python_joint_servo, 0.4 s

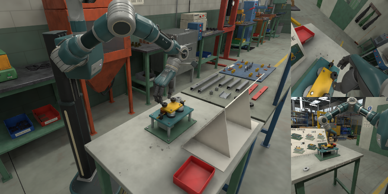R joints 122 10 -140 86 128 -94 173, 505 -115 165, -1 1 -100, -57 -82 0, 49, tips 15 15 124, 23 78 125, 6 79 125, -10 40 66, -21 39 60. Torso joints 719. Base. Camera 584 -860 566, -20 86 -46, 98 21 -3
arm.servo_j([2.129, 0.181, -2.438, 1.495, 2.233, -1.639, 3.022])
arm.gripper.move(0.049)
arm.move_thumb(0.015, 0.015, 0.124)
arm.move_index(0.023, 0.078, 0.125)
arm.move_middle(0.006, 0.079, 0.125)
arm.move_ring(-0.010, 0.040, 0.066)
arm.move_little(-0.021, 0.039, 0.060)
torso.move(0.719)
base.move(0.000, 0.000, 0.000)

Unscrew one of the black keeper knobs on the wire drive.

arm.servo_j([2.125, 0.175, -2.442, 1.494, 2.235, -1.631, 3.024])
arm.gripper.move(0.048)
arm.move_thumb(0.015, 0.016, 0.124)
arm.move_index(0.024, 0.078, 0.126)
arm.move_middle(0.006, 0.077, 0.125)
arm.move_ring(-0.010, 0.040, 0.067)
arm.move_little(-0.021, 0.040, 0.059)
